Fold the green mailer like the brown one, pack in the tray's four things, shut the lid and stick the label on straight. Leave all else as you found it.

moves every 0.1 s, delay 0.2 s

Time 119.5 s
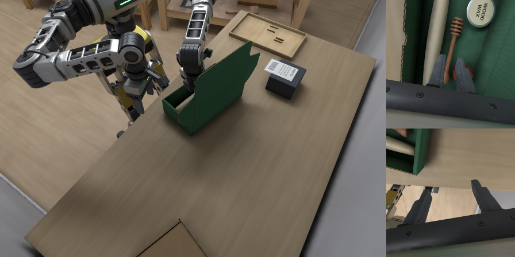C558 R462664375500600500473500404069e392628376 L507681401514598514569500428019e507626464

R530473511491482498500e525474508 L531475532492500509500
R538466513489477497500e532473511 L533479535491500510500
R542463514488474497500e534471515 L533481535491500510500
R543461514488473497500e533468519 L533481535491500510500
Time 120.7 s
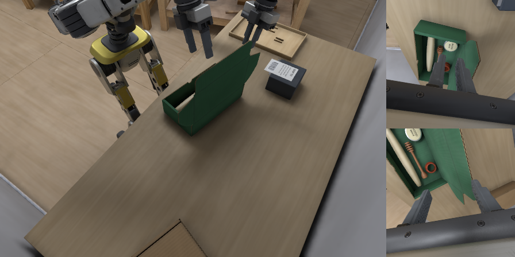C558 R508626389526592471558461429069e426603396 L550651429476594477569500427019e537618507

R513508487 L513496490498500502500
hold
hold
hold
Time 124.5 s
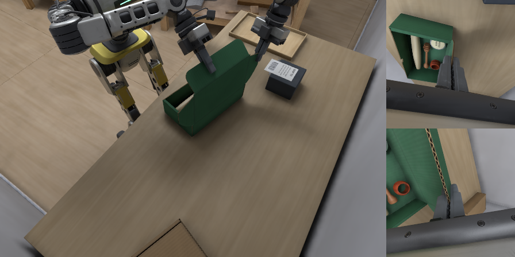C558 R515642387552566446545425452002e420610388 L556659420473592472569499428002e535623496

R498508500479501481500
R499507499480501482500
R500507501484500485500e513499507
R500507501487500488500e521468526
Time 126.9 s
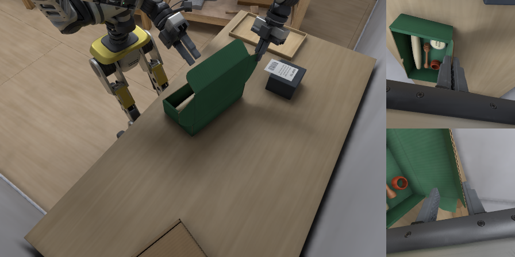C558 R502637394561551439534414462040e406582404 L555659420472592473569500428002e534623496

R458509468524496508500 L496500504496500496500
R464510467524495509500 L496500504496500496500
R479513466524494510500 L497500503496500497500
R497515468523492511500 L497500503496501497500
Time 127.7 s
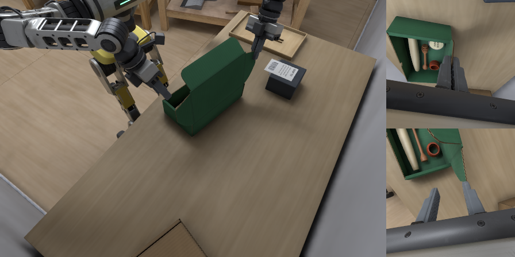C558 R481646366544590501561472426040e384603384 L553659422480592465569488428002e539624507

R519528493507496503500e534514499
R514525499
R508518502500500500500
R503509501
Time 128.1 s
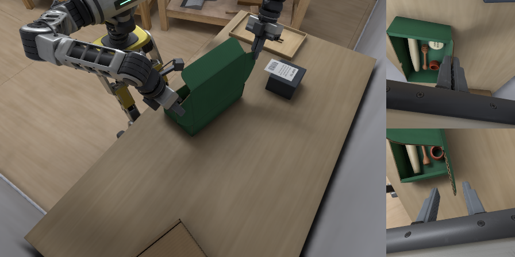C558 R489656362536591519569488428040e403610382 L553659422480592465569488428002e539624507

hold
hold
R500499500500500500460
hold
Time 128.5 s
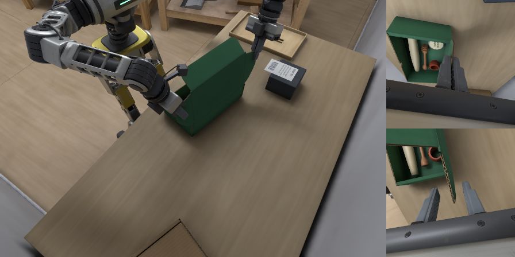C558 R490659362536591519569488428040e405612381 L553659422480592465569488428002e539624507

hold
hold
hold
hold
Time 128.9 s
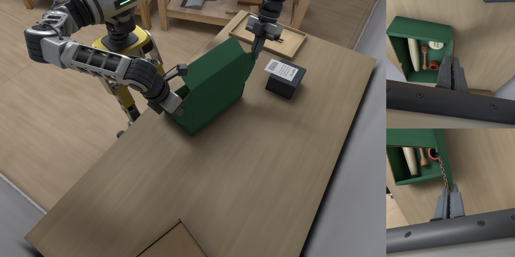C558 R490659362536591519569488428002e405612381 L553659422480592465569488428002e539624507

R500501501500501500500 L500500500500499500500
R499501502500505500500 L498500501499495501500
R498501504501511499500 L496500503499489501500
R496502507501519499500 L493501504498481502500
R495502509502525498500 L491501505498475503500e503494526
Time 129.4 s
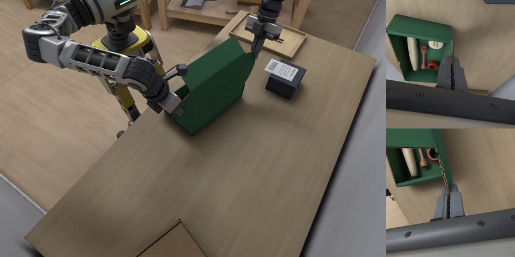C558 R490659363537591518565488425002e404611381 L553660423481591464572488432002e539624508

R496502511502528498500 L489501505497471503500e502492526
R497502512503530498500 L488501504497470503500e501493522
R498502512503530498500e488485506 L488501502497470503500e500494515
R499502512503530498500e492489505 L487501501498470503500
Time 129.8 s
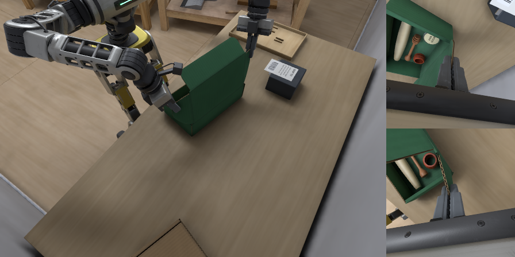C558 R488660366544589507538488408002e395607382 L550660425492590457590488459002e540622518

R500502512503530498500e498492504 L487501500498470503500
R501502513502530498500e502494503 L487501499497471503500
R502502513502530497500e507491505 L487501498497471503500
R503502513502529497500e511492505 L487501497496470502500
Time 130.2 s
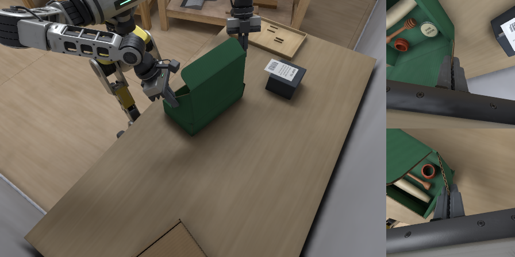C558 R487660371547587487488492401002e391602384 L544661426511588453599492508002e540619523

R504503513501529495500e514491507 L487502497495470501500
R504504514500529493500e517488509 L486503497493472500500
R502507515497527490500e515494506 L485506500489474498500
R499511515493523486500e514499503 L485510502485477494500
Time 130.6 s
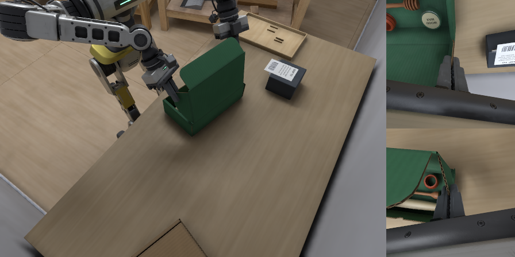C558 R488661376544585471452495413002e394598386 L539661425527585455589495545002e539614520

R495516514488516483500e514502501 L486515505481484489500
R492521513484509481500e515513494 L488519508480491485500
R491524511481504480500e518530486 L490522510479496482500
R492524509481501481500 L491522508480498482500
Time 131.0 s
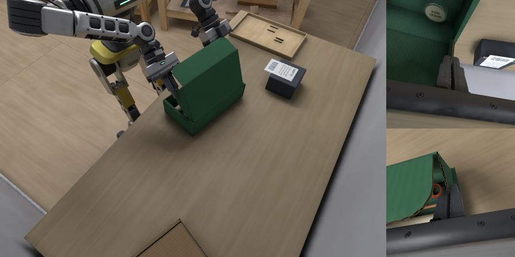C558 R487666383549568445425502434002e400596388 L533666426553568448569502572002e538613516

R495518506486501486500 L494517505485500487500
R497512504491501492500 L493511501490501492500e496501481
R498508502494500495500 L494508500494501495500e480460467
R499505501496500497500 L498504501496500496500e476453468
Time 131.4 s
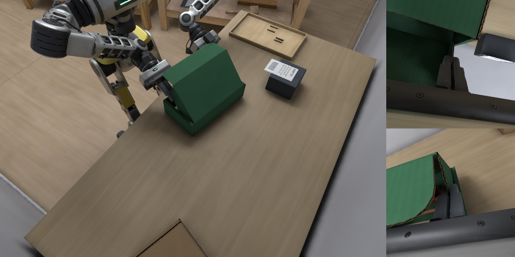C558 R484674387561539431424505435002e409609384 L529674429566539435568505573002e540624512

Le485473484
hold
L501499500
hold
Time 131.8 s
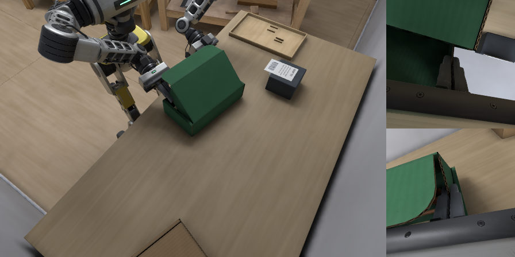C558 R484676387563533430424506435002e412612383 L528676430567533434569505573002e533611502

hold
R500500500500500500514
hold
hold
hold
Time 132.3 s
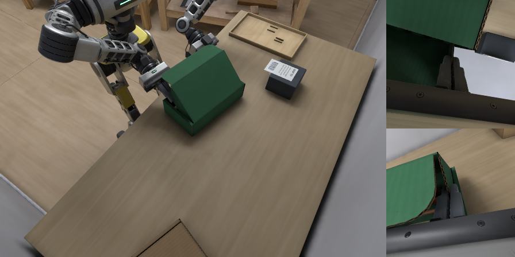C558 R484676387563533430424505435007e412612383 L529676430568533434569505573002e533610502

R498502502500500501500
R492505508503500503500
R486507513506500506500
R482506511508500508500e488492499
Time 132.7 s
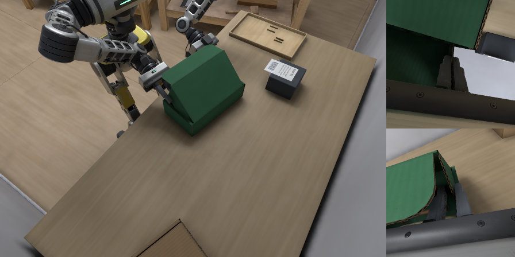C558 R483676388563534430424505435016e412612383 L529676430567533434569505573002e533610502

R480503505509500508500e478488498
R479497494509500508500e464488497
R481492486508500508500e453495494
R484486483507500508500e449502493
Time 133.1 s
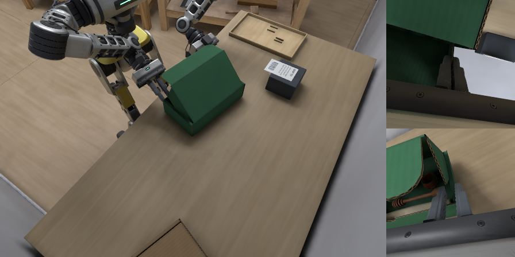C558 R475678391558549435424504435016e407610383 L529676430567533434569505572002e533610502

R487481485506497510500e452502497
R493472490505492514500
R498466496503487519500
R501463500501483521500
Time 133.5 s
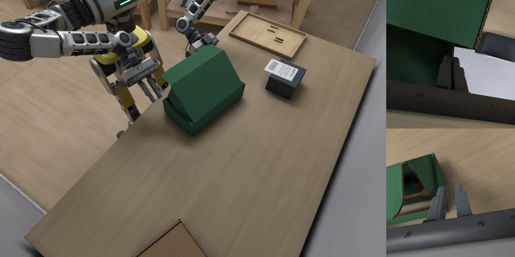C558 R469671385552563442426500433016e387609381 L529676430567533434569505573002e533610502

R504466504500481521500
R509472508499480520500
R515479513497480518500
R520486517494478516500
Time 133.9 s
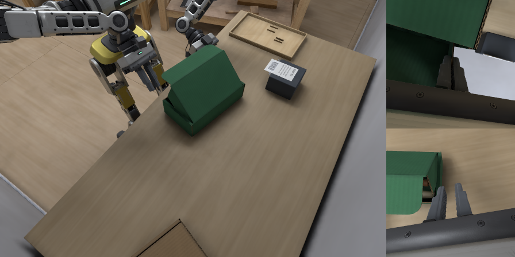C558 R470656385544577455447482417016e379600386 L529676430567533434569505572002e533610502

R524491520492477515500e531485510
R527495522491477513500e534486511
R529496523491477512500e535489511
R529497524491477512500
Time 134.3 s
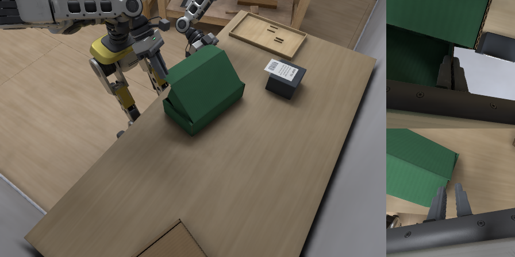C558 R479650393539583461482465408016e389593390 L529676430567533434569505573002e533610502

R529498524491477512500
R529497524492476512500
R529497523492476512500
R528497523491477511500
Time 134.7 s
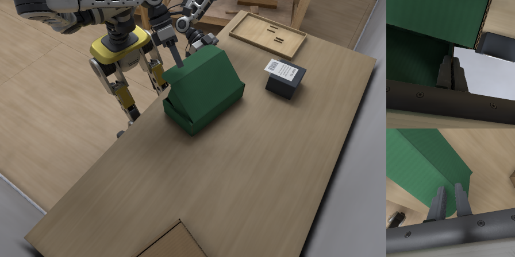C558 R492649403537585462520453414016e404589395 L529676430567533434569505572002e533610502

R526498521492479510500
R520498516494484508500
R514498511496489505500
R507499505498494503500
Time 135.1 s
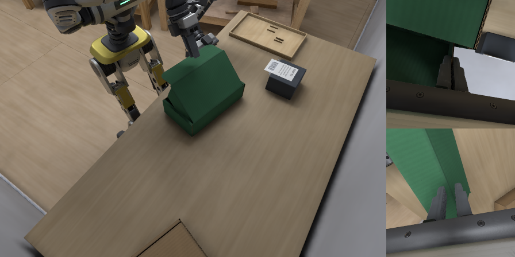C558 R503648412535587464553450432016e418590401 L529676430567533434569505572002e533610501

hold
hold
R499508500500500499532
R499515500e501501500
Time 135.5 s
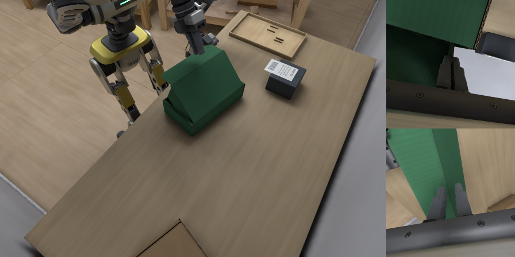C558 R506648414534587464560451437016e423590403 L529676430567533434569505572002e533610502

R499519500
R500517500
R500511500
hold
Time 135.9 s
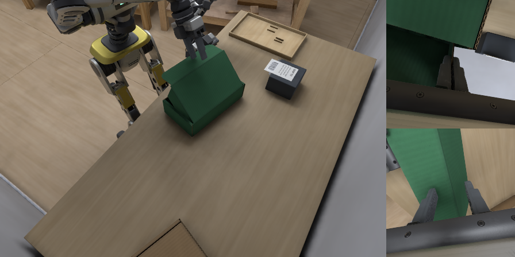C558 R505654415535587464560450437048e423591403 L529676430567533434569505572002e533610502

hold
hold
L500500500500500500514
hold
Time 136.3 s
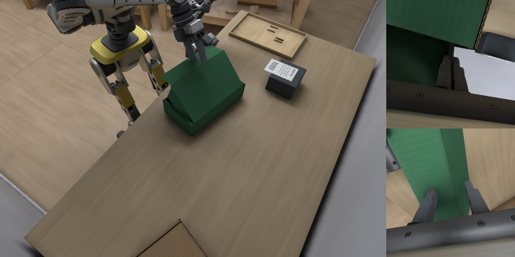C558 R505655415535587464560450437048e424592402 L529676430567533434569505572002e533610502

hold
hold
L497502503501500501500
L491505510504500504500
L488507516507500507500
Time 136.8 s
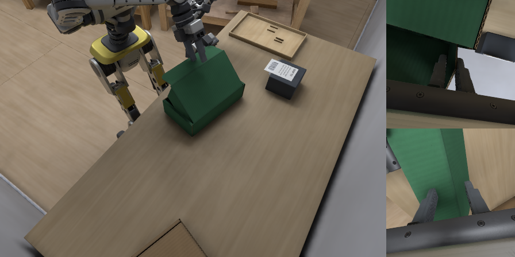C558 R505655414535587464560450437048e424592402 L529676430567533434569505572016e533610502

L490506520509500508500
L498502520509500508500e507498528
L509496519508500508500e511502543
L517491517508500507500e510503550
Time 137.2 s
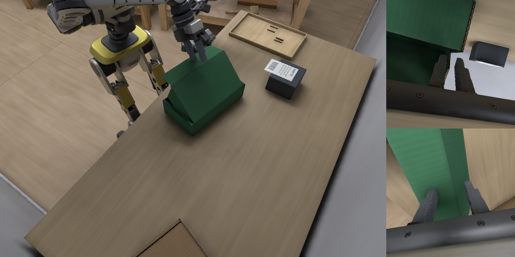C558 R505655415535587464560450437048e424592402 L524678437563546438568504573016e534609505

L519487514508500507500e506502549
L520486507510500509500e503503542
L522487498514501513500e500503527
L523488492518503516500e499499513
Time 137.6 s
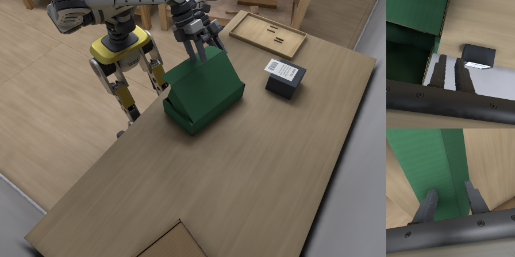C558 R505655415535587464560450437048e424592402 L531674444558560445568503574016e537610525

L523488489520503518500
L521488486520503518500
L519489480520503518500
L514494471518503517500
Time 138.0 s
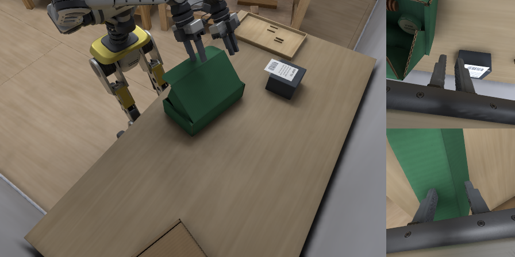C558 R505655415535587464560450437048e423592402 L540670441542581459569501572016e537609531

L505500458514502513500
L497506450509501509500
L491511447505500505500
L490513447503500503500
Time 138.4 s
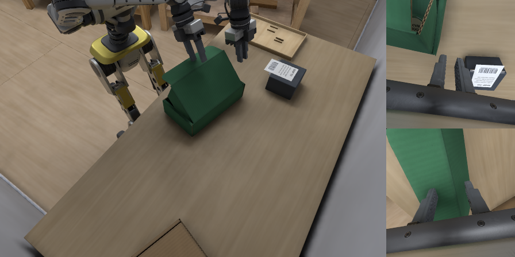C558 R505655415535587464560450437048e423592402 L546667429519596481572500570016e535608511

L490513448502500501500
L491511455501500501500
L493509466501500501500
L497506480
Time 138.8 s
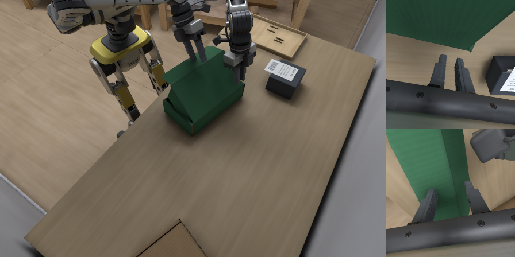C558 R505655415535587464560450437048e424592402 L541672404512598487572500569016e526615485

L499502491
L501500498
hold
hold
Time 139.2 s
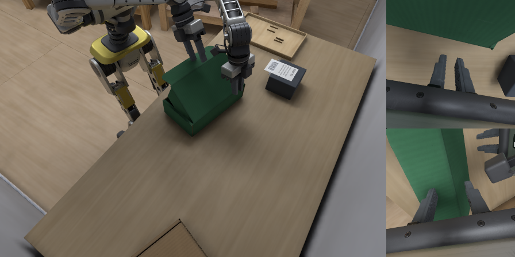C558 R505655415535587464560450437048e424592402 L539674396511599488572500569016e517620473

hold
hold
hold
L501500501
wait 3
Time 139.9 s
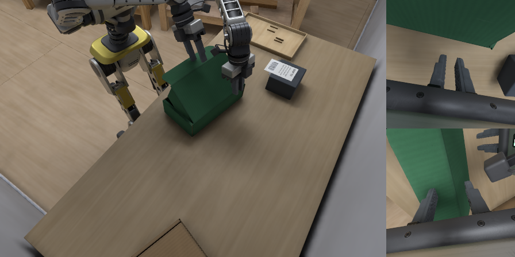C558 R505655415535587464560450437048e423592402 L540674396511599488572500569016e518620474

L499510500501500500540
L498520501502500501540
L496526502502500502540
L496523504503500503540
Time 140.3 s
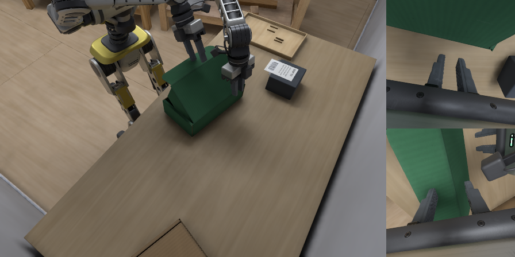C558 R505655415535587464560450437048e424592402 L540675397511599488572500569021e518621473

L495516505504500504540
L495507505504500504520
L497502503
L498501501501500501500
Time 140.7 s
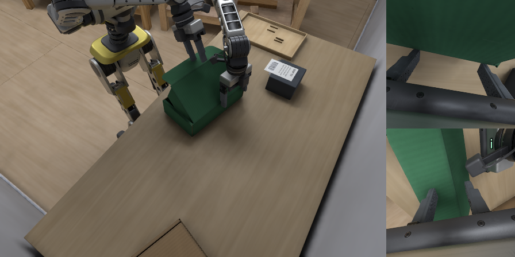C558 R505655415535587464560450437048e423592402 L538685398506600493572500569110e518626472

hold
hold
R501508499
R501517499
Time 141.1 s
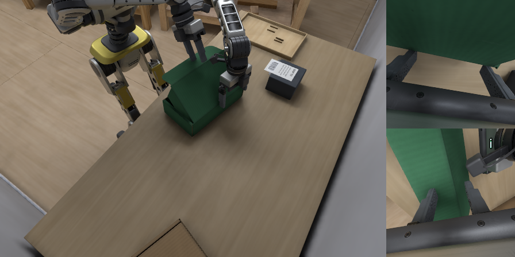C558 R505655415535587464560450437048e424592402 L537685399505600495572500569110e518626472

R502522498
R503522497 L499500500
R504524496
R504524496
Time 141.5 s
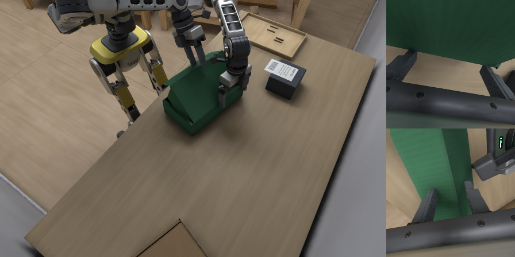C558 R506662414534587464560450437048e425594402 L537685399505600495572500569110e518626472

R502524498
R501523499499501499500
R500522500
R499519501
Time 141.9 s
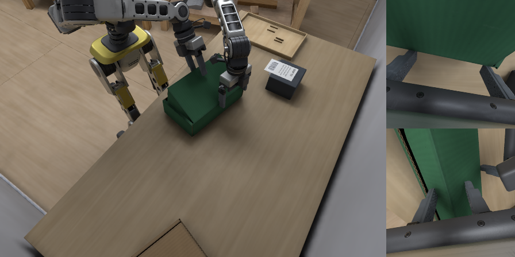C558 R506671414534587464560451437049e428598401 L537685399505600495572500569110e518626472

R500512501
R501505499
hold
hold
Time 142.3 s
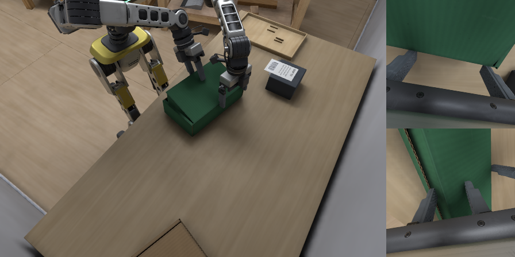C558 R505677415534587464560450437048e430600400 L537685399505600495572500569110e518626472

hold
R500501499502500502507
R499502501505500504500
R498503503507500506500
R496502504507500506500
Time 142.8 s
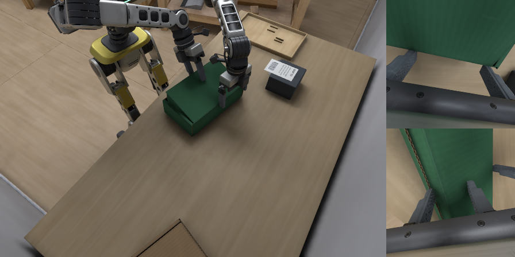C558 R505678415532588466561453436055e430601400 L537685399505600495572500569110e518626472

R496504505507500507500e501504498
R497504504507500507500
R497505503508500507500
R498505503508500507500
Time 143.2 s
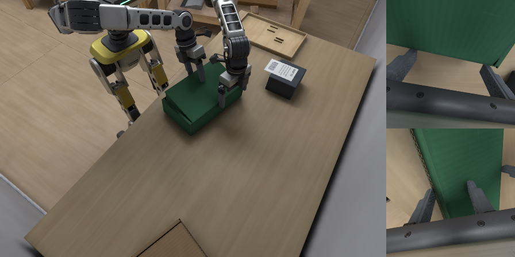C558 R504678416525593474564464432056e430603399 L537685399505600495572500569110e518626472

R498505502508500508500
R498506502508499508500
R499507502508500507500
R499508501507500507500
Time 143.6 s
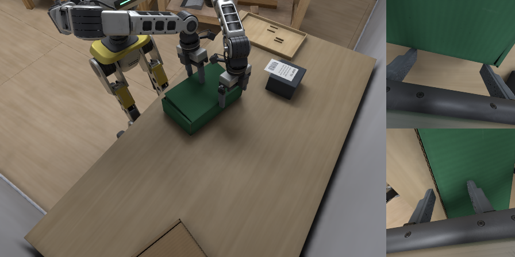C558 R503680417514598485567480429056e431606397 L537685399505600495572500569110e518626472

R499508501507500506500
R499508501506500506500
R500507501505500505500
R500507500504500504500
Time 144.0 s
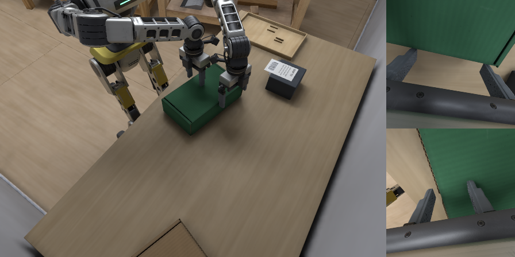C558 R503682417506600494568492428056e434611396 L537685399505600495572500569110e518626472

hold
hold
hold
R500505500501500501474 L508492501500501500460
